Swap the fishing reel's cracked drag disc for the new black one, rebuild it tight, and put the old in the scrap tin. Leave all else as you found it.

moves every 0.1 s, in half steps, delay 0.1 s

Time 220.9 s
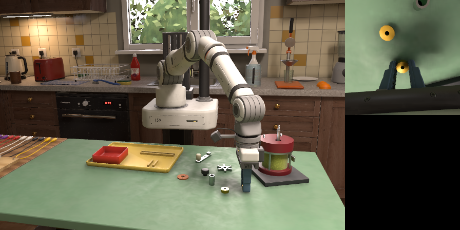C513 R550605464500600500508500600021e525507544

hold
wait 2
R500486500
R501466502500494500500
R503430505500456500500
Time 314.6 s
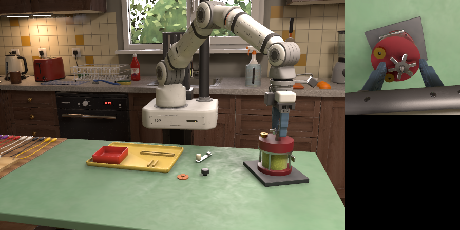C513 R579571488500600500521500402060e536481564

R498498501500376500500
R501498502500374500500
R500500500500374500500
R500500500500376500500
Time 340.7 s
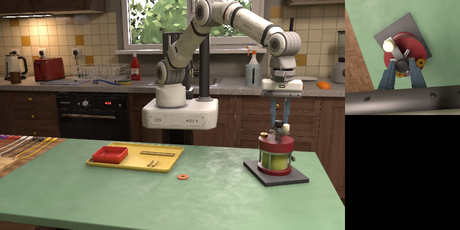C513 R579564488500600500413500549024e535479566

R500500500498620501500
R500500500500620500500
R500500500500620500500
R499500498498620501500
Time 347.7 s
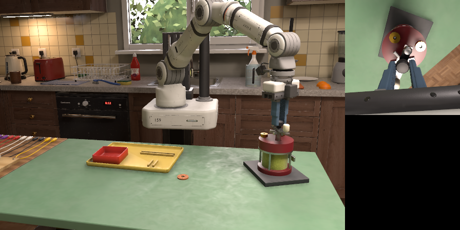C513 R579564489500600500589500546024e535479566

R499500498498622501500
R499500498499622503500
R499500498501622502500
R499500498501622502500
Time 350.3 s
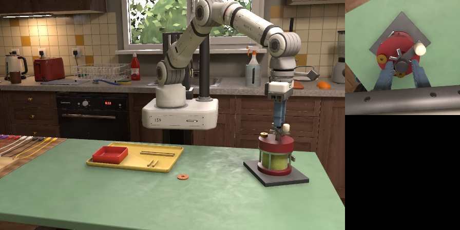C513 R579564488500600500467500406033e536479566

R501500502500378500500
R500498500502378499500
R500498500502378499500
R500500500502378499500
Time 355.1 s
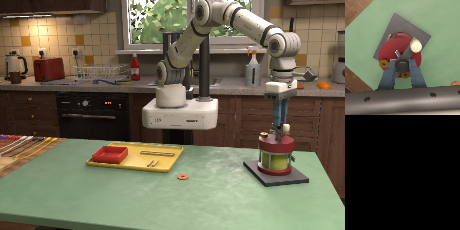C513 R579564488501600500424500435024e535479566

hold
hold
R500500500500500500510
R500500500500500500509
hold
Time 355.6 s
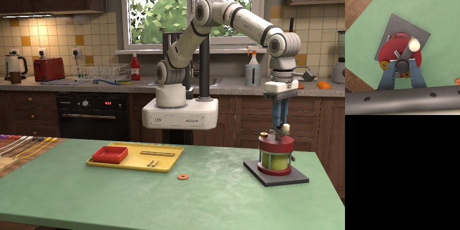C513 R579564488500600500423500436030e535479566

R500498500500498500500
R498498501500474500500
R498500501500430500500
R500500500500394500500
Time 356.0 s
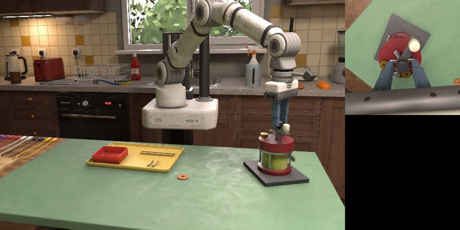C513 R579564488500600500432500427033e535479566

R500500500500382500500
R500500500500380500500
R500500500500380500500
R501498502500380500500
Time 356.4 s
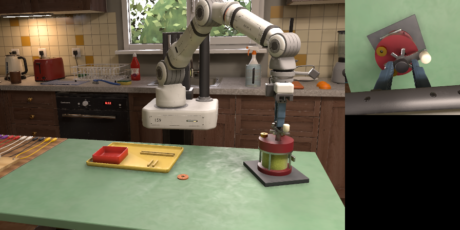C513 R579565488500600500507500400033e535479566

R501498502500382500500
R500498500502382499500
R500500500502380499500
R500502500500380500500
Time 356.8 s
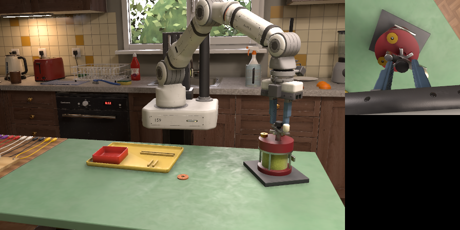C513 R579564488500600500578500438033e535479566

R500500500500380500500
R500498500500380500500
R500500500500380500500
R500500500500380500500
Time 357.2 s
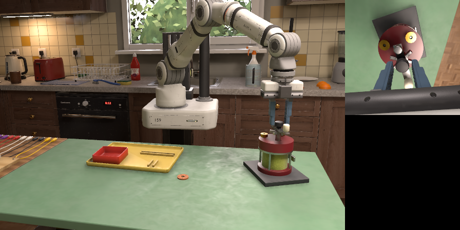C513 R579564488500600500599500517033e535479566

R499498503500380500500
R500498500500380500500
R500500500500380500500
R500500500500380500500
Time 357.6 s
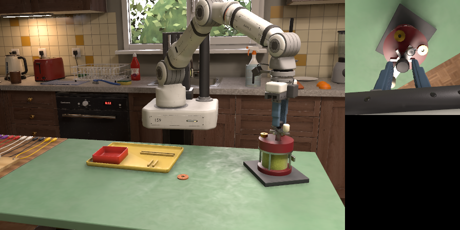C513 R579564488500600500553500585033e536479566

R500500500500382500500
R500498500500406500467
R500500500500450500500
hold
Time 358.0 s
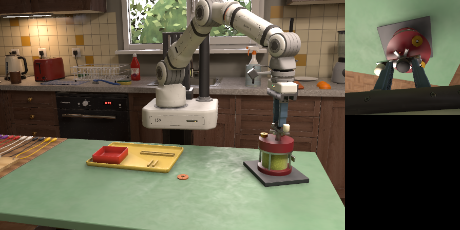C513 R579564488500600500484500599028e536479566

hold
hold
hold
R499500498500526500500
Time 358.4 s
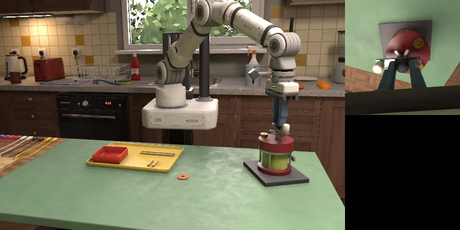C513 R579564488500600500482500598023e536479566

R499500498500570500500
R499500498500606500500
R499500498500620500500
R499500498500622500500
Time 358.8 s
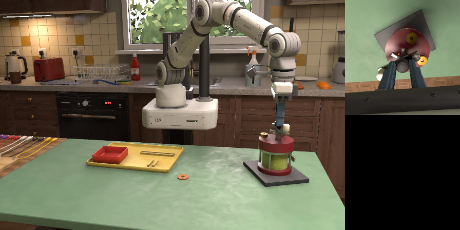C513 R579564488500600500541500591023e535479566

R499500498498622501500
R499500498498622501500
R500500500500622500500
R500500500501620502500
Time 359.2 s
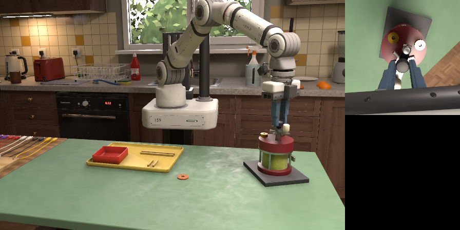C513 R579564488501600500596499530023e535479566

R500500500501620502500
R500500500498620501500
R500500500498620501500
R500500500499620503500
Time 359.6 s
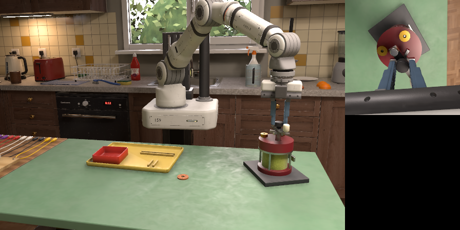C513 R579564488500600500586500449023e535479566

R500500500501620502500
R500500500500620500500
R500500500500620500500
R500500500500620500500
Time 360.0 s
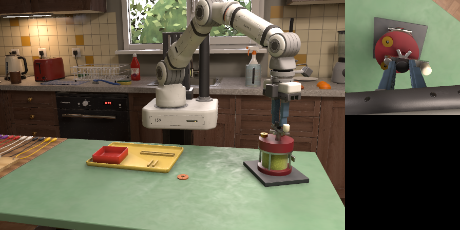C513 R579564488500600500519500402023e535479566

R500500500500620500500
R500500500500620500500
R500500500500620500500
R499500498500596500500
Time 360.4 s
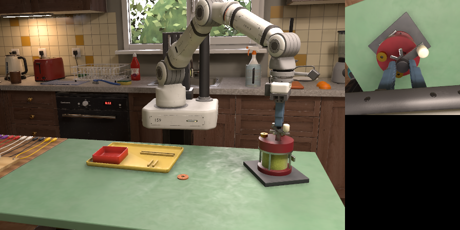C513 R579564488500600500441500419024e535479566

R499500498500552500500
hold
hold
R499500498498502501510
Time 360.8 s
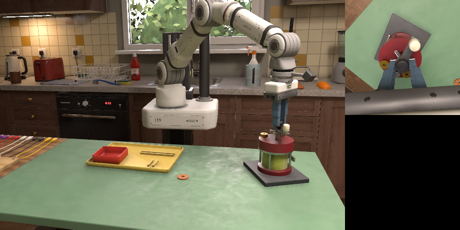C513 R579564488501600500425501434024e535479566

R499500498498502501509
hold
hold
R501500502
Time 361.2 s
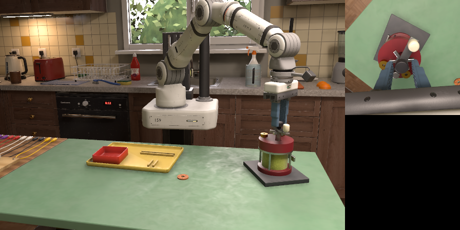C513 R579565488500600500424500435033e535479566

hold
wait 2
R500482500
R498466501500500500513
R488456500
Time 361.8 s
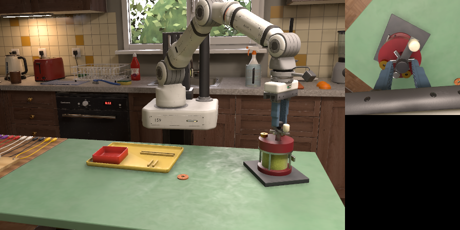C513 R579563488500600500424500435033e535478566

R471464499
R441484497
R415506497
R397530499
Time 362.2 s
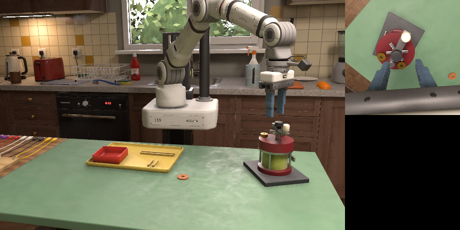C513 R571557488500600499424500435046e529473568

R390544499
R387554498
R387558498
R390562499
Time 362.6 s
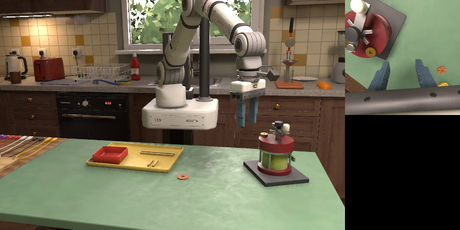C513 R549567488500600500424500435046e519470567

R395564499
R395566499
R395566499
R397568499
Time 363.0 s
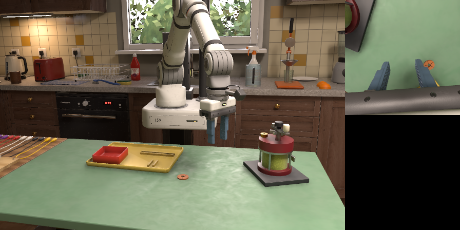C513 R527580487500600500424500435046e510471563

R402566499
R416556499
R436542500
R467522500
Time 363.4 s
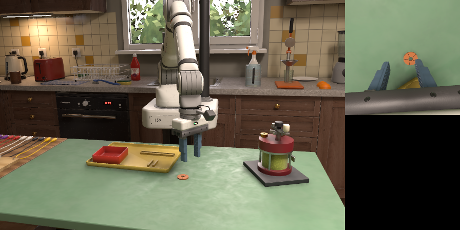C513 R508592487500600500424500435046e502475558

R488508500
hold
hold
hold
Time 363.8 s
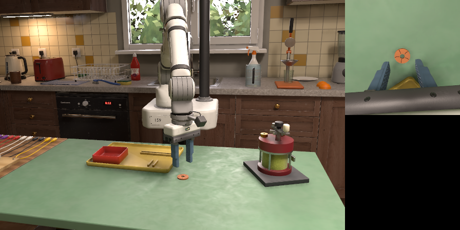C513 R505594487500600499424500435046e501476558

R500518500502500499500
R500534500
R500546500
R500540500
R500532500
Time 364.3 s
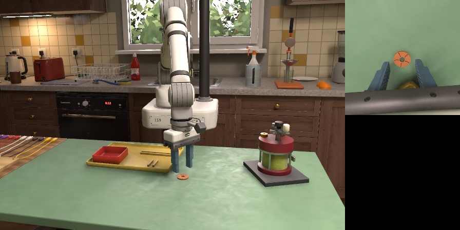C513 R505601487500600500424501435046e501480554

R500524500
R500516500
hold
hold
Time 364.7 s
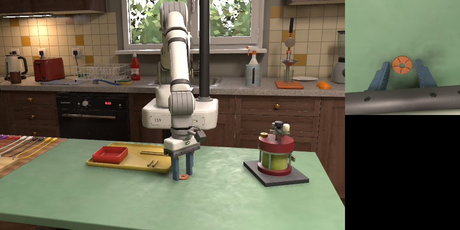C513 R505606487500600500424500435046e502482553

R500500500500500500460
R500500500500500500460
R500500500500500500460
R501500502500500500460
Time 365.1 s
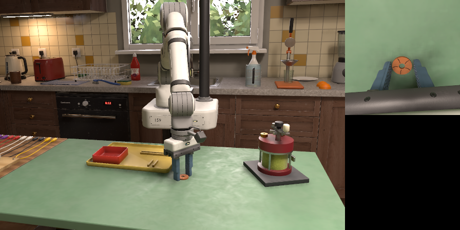C513 R505606487500600500424500435034e502482553

hold
hold
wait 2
R498486501
R497472502
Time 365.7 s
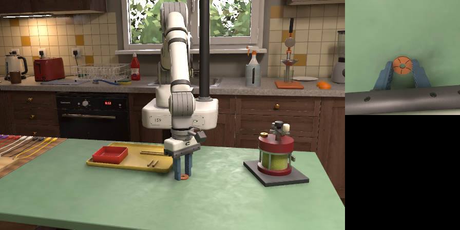C513 R505605487500600500424500435033e502482553

R487458509
R470456519
R442458535
R417464548
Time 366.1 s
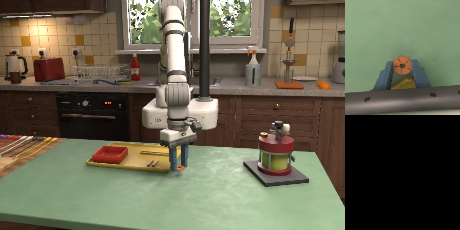C513 R499597491500600500424500435033e498475558

R402472558
R398478563
R396484564
R394486565
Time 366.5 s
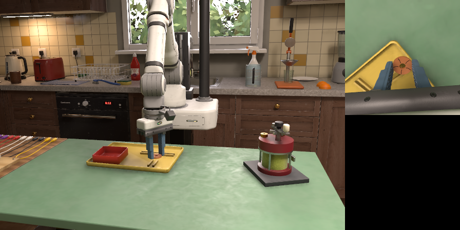C513 R479592503501600500424500435033e487467567

R394490565
R396492564
R396494564
R398496560
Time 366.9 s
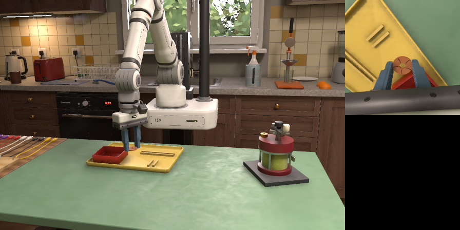C513 R458591516501600500424500435033e477462574

R415498552
R437500538
R465500520
hold
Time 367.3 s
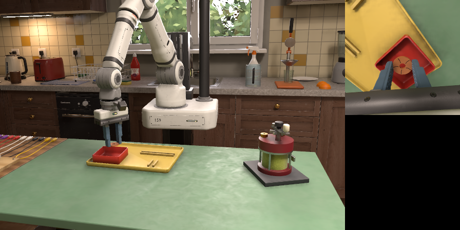C513 R444590525500600500424500435033e470461579

hold
hold
hold
R491518508
R484538515
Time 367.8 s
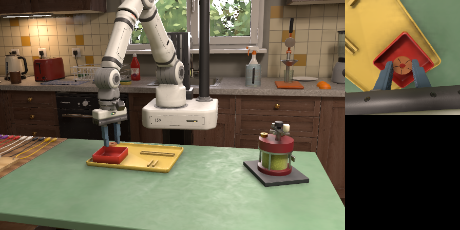C513 R444591525500600500424500435033e469462578

R485552514
R494552506
R501542502
R501528502
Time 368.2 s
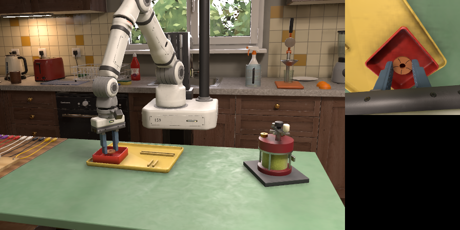C513 R441601527500600500424500435033e466467573

R500514500
R500506500
hold
R500502500
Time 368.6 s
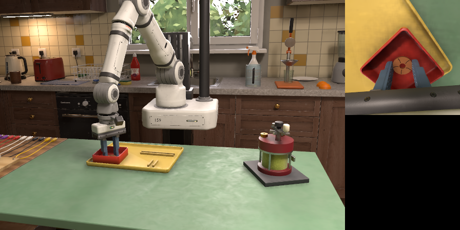C513 R442604527500600500424500435033e465468572

hold
hold
R500500500500500500510
R500500500500500500509
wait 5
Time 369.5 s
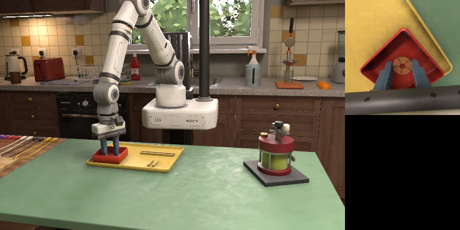C513 R442604527500600500424500435042e465468572

hold
R500498500
R500486500
R500466500
R500438500
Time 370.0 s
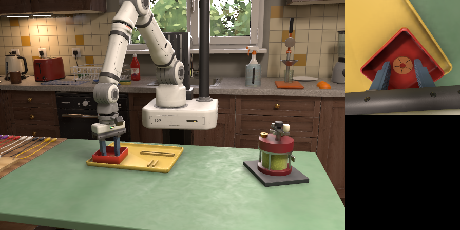C513 R441602527500600500424500435042e466466574

R500414500
R500398500
R500394500500500500540
R500400500500500500540
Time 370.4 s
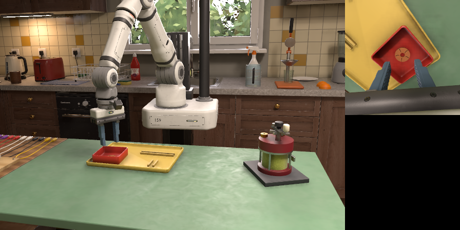C513 R442584527500600500424500435042e471457584

R500412500500500500540
R500432500500500500540
R500454500500500500540
R500478500502500499540
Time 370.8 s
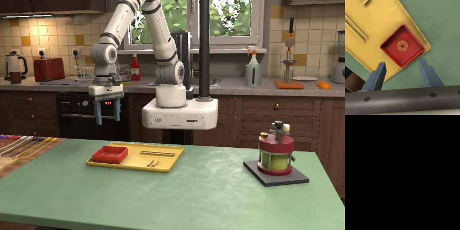C513 R442568527500600500424500435069e475452592

R499492498502500499536
hold
hold
hold
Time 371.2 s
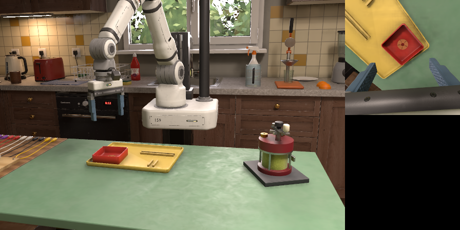C513 R442566527500600500424500435105e475452592

hold
hold
hold
hold
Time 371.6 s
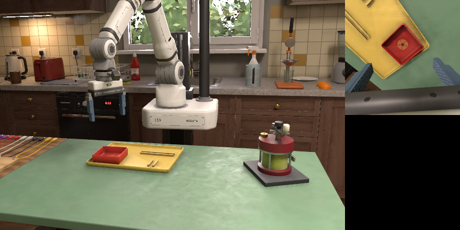C513 R442566527500600500424500435110e475452592

hold
hold
hold
hold
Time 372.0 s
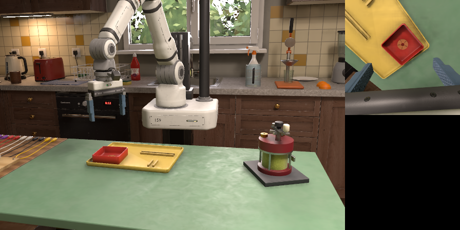C513 R442566527500600500424500435110e475452592

done
